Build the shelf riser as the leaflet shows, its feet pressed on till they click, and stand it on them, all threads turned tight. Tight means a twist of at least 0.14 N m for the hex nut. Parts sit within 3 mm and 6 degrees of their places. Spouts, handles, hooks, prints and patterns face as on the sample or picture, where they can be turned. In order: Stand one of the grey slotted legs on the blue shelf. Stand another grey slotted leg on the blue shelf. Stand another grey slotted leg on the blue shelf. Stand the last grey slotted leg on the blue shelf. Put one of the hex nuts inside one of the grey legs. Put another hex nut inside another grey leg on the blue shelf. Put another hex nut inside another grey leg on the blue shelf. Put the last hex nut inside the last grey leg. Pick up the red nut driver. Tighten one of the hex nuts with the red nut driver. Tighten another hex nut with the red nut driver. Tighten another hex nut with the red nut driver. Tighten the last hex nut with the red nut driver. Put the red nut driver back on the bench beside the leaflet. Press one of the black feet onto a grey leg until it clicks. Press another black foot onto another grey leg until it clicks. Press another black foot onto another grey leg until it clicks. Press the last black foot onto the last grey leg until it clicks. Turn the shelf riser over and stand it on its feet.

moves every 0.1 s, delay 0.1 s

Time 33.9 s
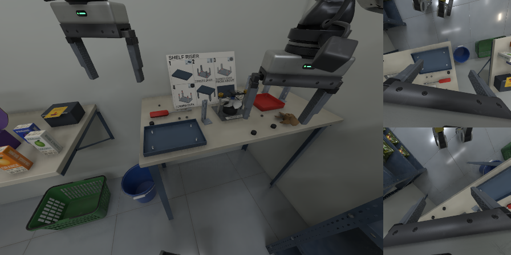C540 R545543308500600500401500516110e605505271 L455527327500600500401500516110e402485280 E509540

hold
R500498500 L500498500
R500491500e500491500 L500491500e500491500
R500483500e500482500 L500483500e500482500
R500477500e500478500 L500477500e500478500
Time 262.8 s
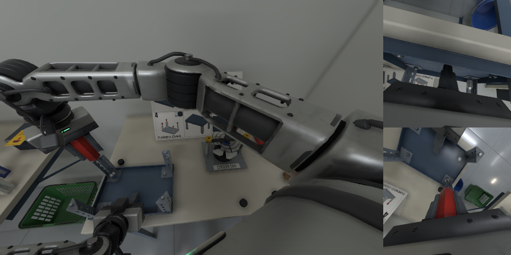C546 R426580302500600500435500424029e497530311 L450622286495570572400500493000e386560236 E474546

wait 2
R500503501
R500501501
hold
R500501500500503500500
R500501500500523500500
R500501501500543500500
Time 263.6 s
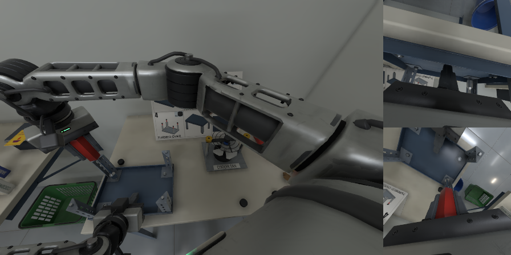C546 R426580302500600500430500429029e497530311 L450622286495570572400500493000e386560236 E474546

R500501501500552500500
R500500500499554500500
R500501500500554500500
R500501500500554500500
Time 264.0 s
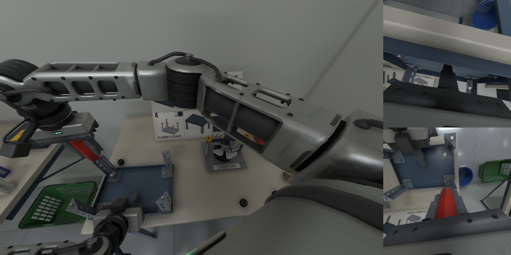C546 R426580302500600500400500510029e497530311 L450622286495570572400500493000e386560236 E474546

R500501500499554500500
R500501500499554500500
R500501500500553500500
R500501499500551500500
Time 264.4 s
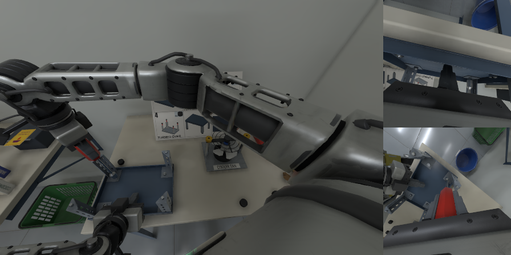C546 R426580302500600500439500580029e497530311 L450622286495570572400500493000e386560236 E474546

R500501500499542500500
R500501500499532500500
R500501500499527500500
R500501499500526499500
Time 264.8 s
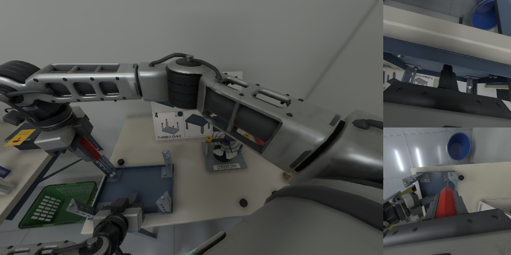C546 R426581302500600500485500599029e498530311 L450622286495570572400500493000e386560236 E474546

R500501499500526499500
R500501500499524500500
R500501500499515500500
R500500500
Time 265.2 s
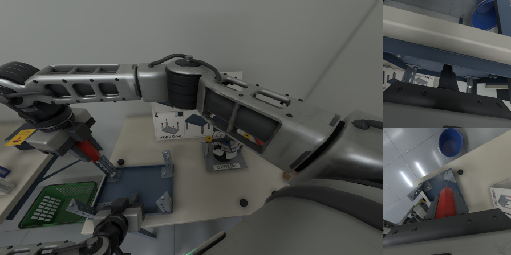C546 R426581302500600500521500598029e498531311 L450622286495570572400500493000e386560236 E474546

hold
hold
R500501500
R500502500
R500503500
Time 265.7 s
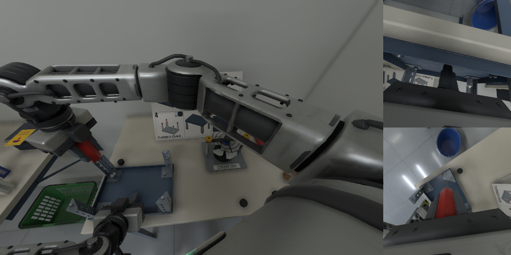C546 R426581302500600500523500597029e497531311 L450622286495570572400500493000e386560236 E474546

R500503500
R500503500
R499502500499503500500
R499501500499515500500
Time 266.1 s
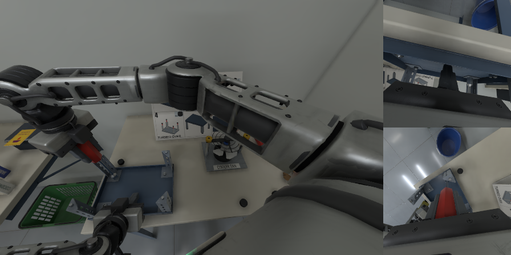C546 R426583302500600500523500597029e497532311 L450622286495570572400500493000e386560236 E474546

R500501500500529500500
R500501500500541500500
R500501500499548500500
R500501500499550500500
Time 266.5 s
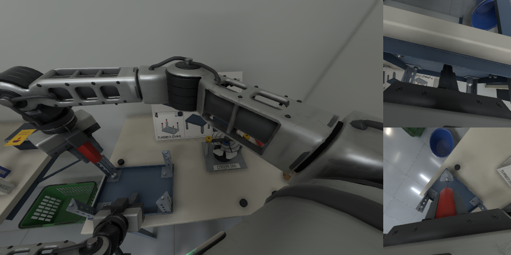C546 R426583302500600500573500568029e497532311 L450622286495570572400500493000e386560236 E474546

R500501500499551500500e500506500
R500501500499551499500
R500501500499551499500
R500501500500551499500
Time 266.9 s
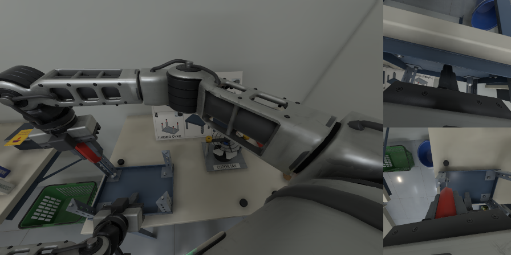C546 R426583302500600500600500497029e497533311 L450622286495570572400500493000e386560236 E474546

R500501500500551499500
R500501500499551499500
R500501500499549500500
R501500500500542500500
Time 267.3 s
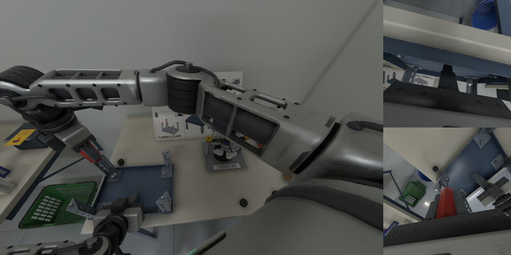C546 R426583302500600500576500435029e497534311 L450622286495570572400500493000e386560236 E474546

R500500500500532499500
R500501500499518499500
hold
hold
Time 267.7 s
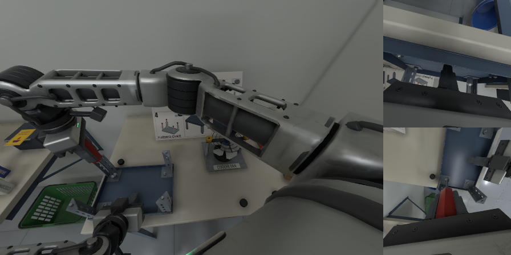C546 R426583302500600500545500411029e497534311 L450622286495570572400500493000e386560236 E474546

hold
R500501500500500499517
hold
hold
